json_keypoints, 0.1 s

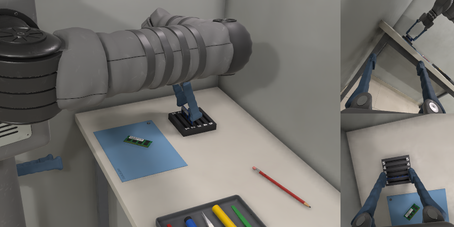R 573 62 859, 33 -7 -94, -20 -98 0, 68. L 222 181 742, 98 -18 -1, -15 -84 51, 124. Camera -137 -809 1495, 52 69 -51, 81 -58 3
{"right": {"points": [532.7, 70.3, 971.5, 581.4, 105.3, 858.6, 563.9, 18.9, 858.7]}, "left": {"points": [103.7, 202.5, 742.5, 210.9, 120.1, 778.9, 232.7, 241.7, 704.9]}}

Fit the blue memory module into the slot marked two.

{"right": {"points": [532.6, 70.2, 964.4, 580.6, 101.4, 851.6, 564.7, 22.8, 851.6]}}
